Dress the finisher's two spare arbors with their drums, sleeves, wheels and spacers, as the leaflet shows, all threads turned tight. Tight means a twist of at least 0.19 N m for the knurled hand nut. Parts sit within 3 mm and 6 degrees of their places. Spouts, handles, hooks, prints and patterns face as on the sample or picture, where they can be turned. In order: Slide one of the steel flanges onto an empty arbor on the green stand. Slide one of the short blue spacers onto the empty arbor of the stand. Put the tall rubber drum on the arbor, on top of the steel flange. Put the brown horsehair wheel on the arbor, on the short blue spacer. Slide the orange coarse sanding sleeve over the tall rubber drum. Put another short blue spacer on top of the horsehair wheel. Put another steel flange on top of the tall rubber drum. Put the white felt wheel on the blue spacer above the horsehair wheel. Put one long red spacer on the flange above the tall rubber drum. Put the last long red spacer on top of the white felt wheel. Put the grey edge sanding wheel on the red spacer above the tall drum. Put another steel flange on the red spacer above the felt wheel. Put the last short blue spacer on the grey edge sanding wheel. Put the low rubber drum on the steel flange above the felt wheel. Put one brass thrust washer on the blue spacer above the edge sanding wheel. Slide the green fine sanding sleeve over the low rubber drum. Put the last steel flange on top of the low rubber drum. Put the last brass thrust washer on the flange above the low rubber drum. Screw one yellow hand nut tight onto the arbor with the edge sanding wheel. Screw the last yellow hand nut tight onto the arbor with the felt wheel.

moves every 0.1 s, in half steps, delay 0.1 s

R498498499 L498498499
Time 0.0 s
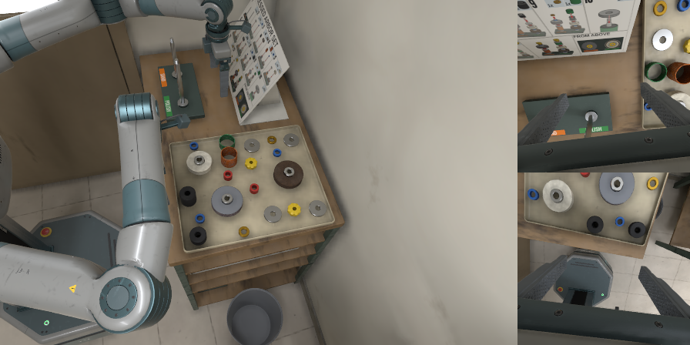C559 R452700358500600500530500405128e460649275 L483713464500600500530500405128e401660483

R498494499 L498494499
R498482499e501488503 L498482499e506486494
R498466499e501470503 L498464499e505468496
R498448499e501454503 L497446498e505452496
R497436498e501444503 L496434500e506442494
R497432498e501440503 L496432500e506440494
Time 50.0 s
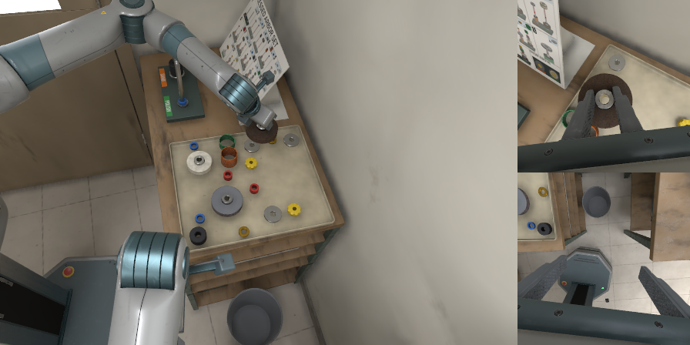C559 R477672277500600500508500400128e467621195 L518707419530587540580500440032e432641441

L380436587
L379440588
L376442588
L376444588
L377446589501500502500
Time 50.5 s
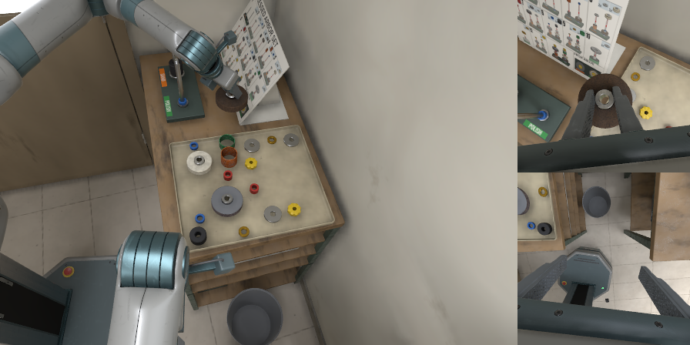C559 R477672278500600500508500400128e467621195 L494695438531587539579499439032e405636458

L377450589
L375454590
L374456589
L374462589500502500500
L379468585
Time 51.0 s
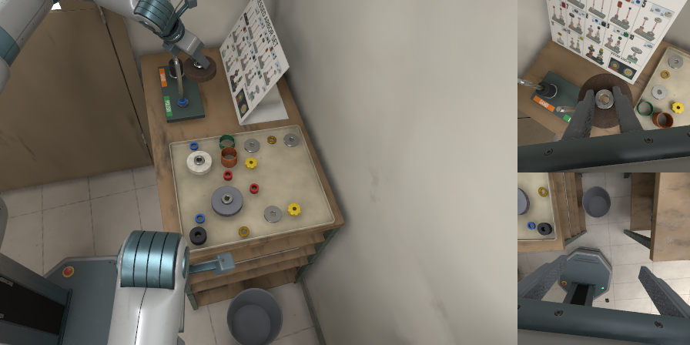C559 R477672278500600500508500400128e467621195 L468685457531587539579499439032e374635466

L397482572
L420494556
L452500532
L476500515
hold
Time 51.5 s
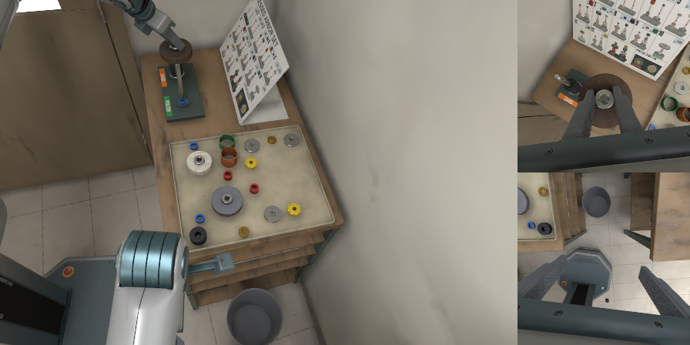C559 R477672278500600500508500400128e467621195 L450683470531587538578499438032e349636466

hold
hold
hold
hold
hold
L498496494
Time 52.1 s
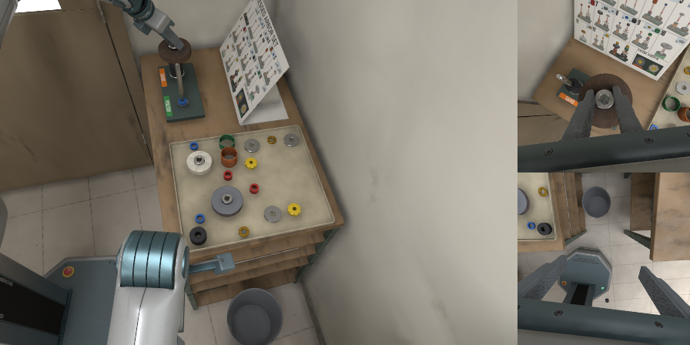C559 R477672278500600500508500400128e467621195 L450683470531587539578499438032e348636466

hold
hold
hold
hold
L498512497501500502500
L496528498
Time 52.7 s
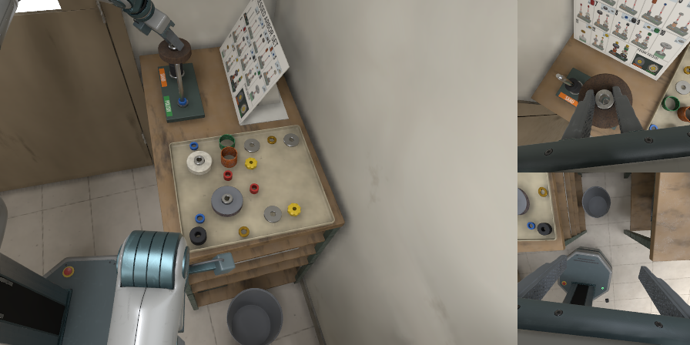C559 R477672278500600500508500400128e467621195 L450683470531587539578499438032e348636466

L498540497
L498540497
L498542497
L496546498
L496564498
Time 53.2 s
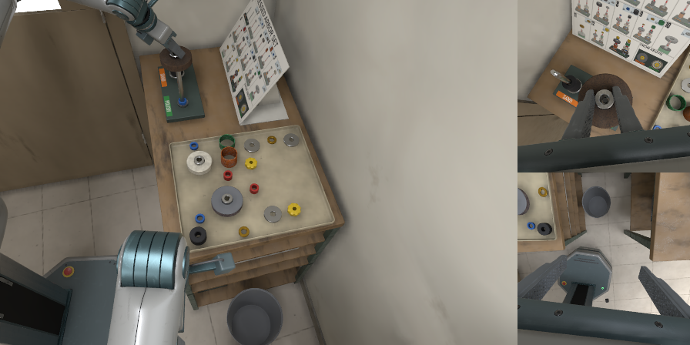C559 R477672278500600500508500400128e467621195 L450692470530587539579501438032e348636466

L496584498
L498600497
L498606497
L498610497
L498610497
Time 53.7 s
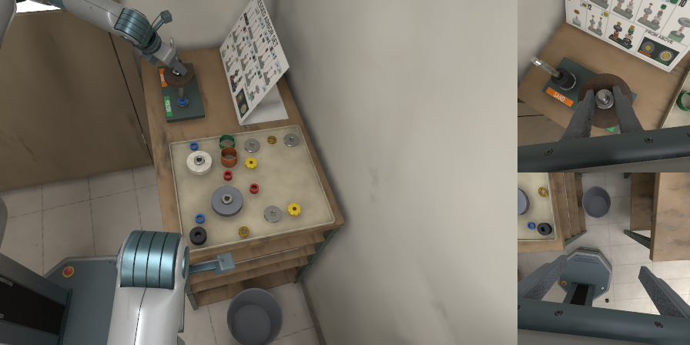C559 R477672278500600500508500400128e467621195 L450711470530587539579501438032e348637466

L496604498
L498594497
L498572497
L496550498
L498524497
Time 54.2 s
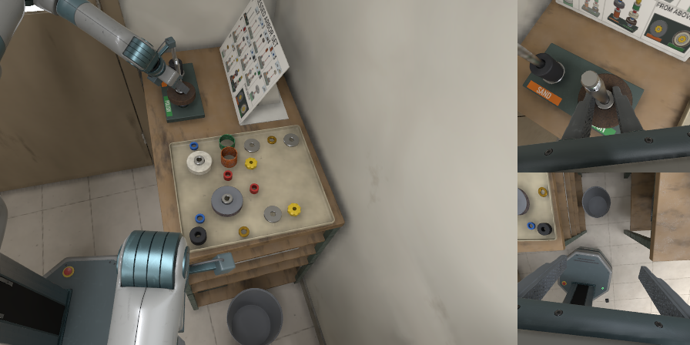C559 R478672278500600500508500400128e467621195 L450731470530587539579500438032e354639467

hold
hold
hold
L499498498500500500532
hold
hold
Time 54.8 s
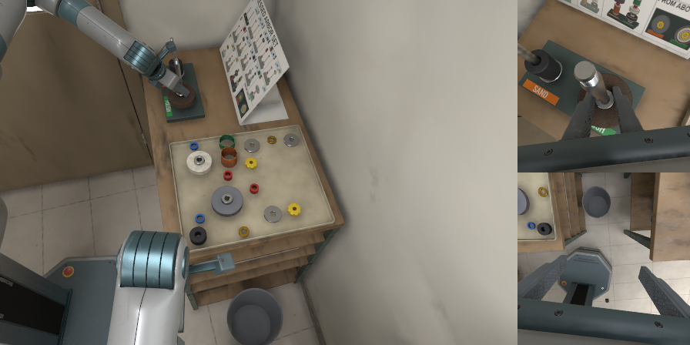C559 R477672277500600500508500400128e467621195 L450734470530587539578500438037e356639467

hold
L491488491
L483474480
L478454456
L484438430
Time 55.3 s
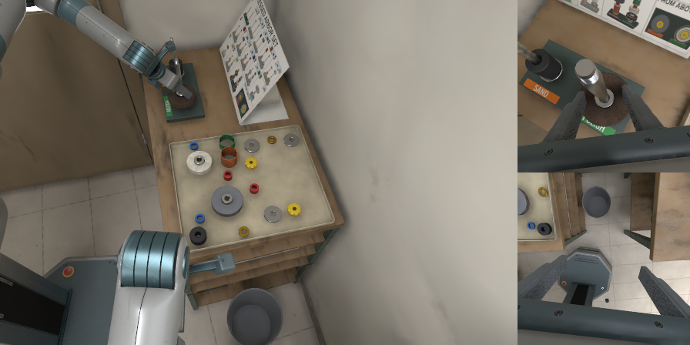C559 R478672278500600500508500400128e467621195 L449733469530587539579500438064e355639467

L508438405
L542454391500498500500
L573474383
L595490382500498500500
L604498385500498500500e668532479
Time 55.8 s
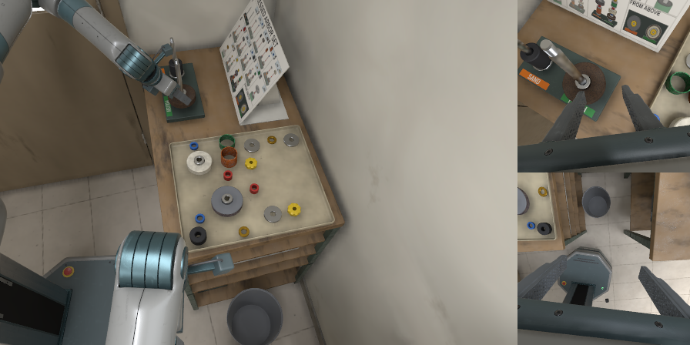C559 R477672277500600500508500400128e467621195 L453723451530587539579500438064e363640467

L605504386500498500500e670530468
L607508388e670526455
L608516390500498500500
L607524392500498500500
L606534398
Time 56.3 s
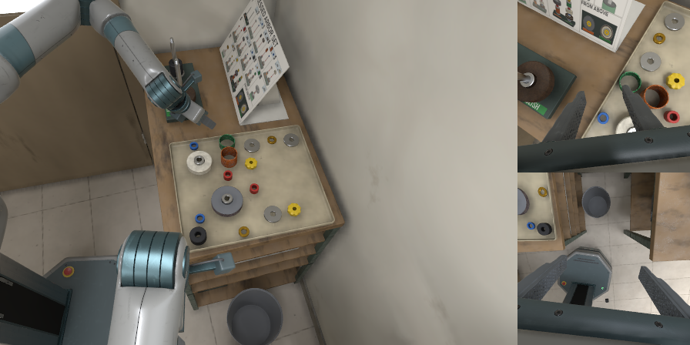C559 R477672277500600500508500400128e467621195 L476724428529587540580500440064e398646460

L591542411499498498500
L568550433
L541542458
L519526479
hold
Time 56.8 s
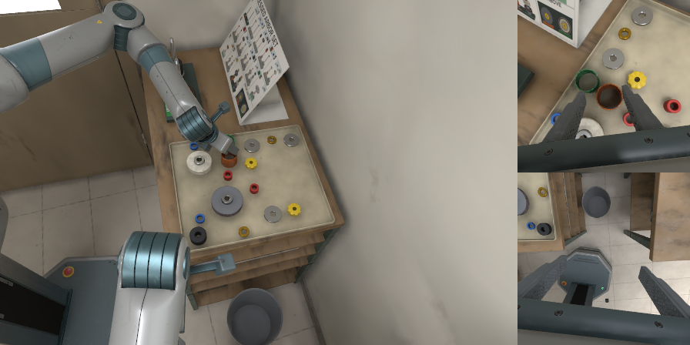C559 R478672277500600500508500400128e467621195 L494733411529587540581500441064e421654448

hold
hold
hold
hold
L497518500502500499500e506502495
L497538500
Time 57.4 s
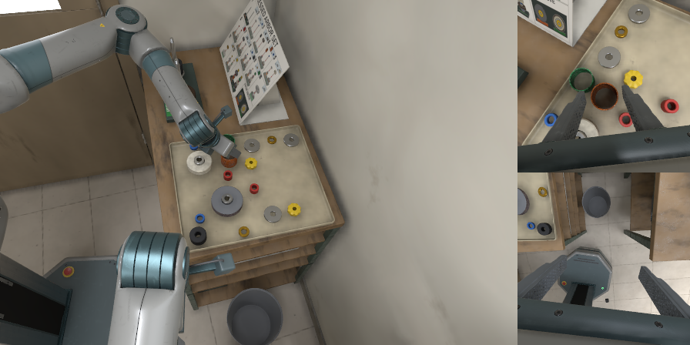C559 R478672277500600500508500400128e467621195 L495735410529587540581500441064e422655447

L499554498
L499556498
L497548500
L497536500
hold
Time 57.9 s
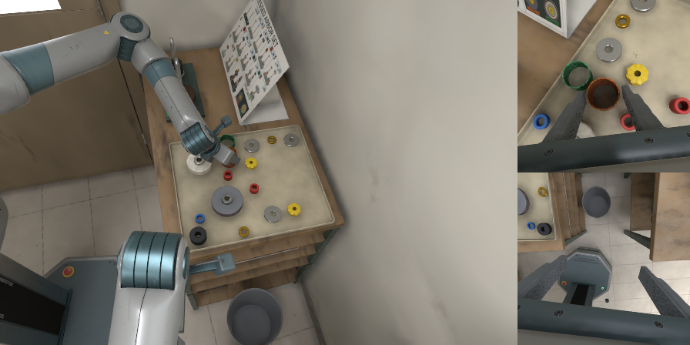C559 R478672277500600500508500400128e467621195 L495745410529587540581500441064e423659445

L498508497
hold
hold
hold
L499496498500500500484
hold
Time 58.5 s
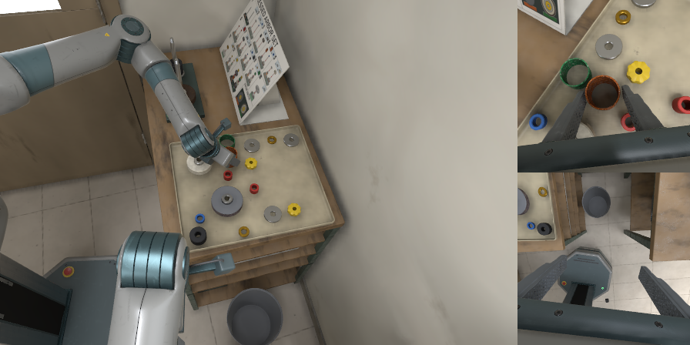C559 R477672277500600500508500400128e467621195 L494747410530587540581500441064e423661445

L499498498
hold
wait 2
L497492500
L497470500
L497440500
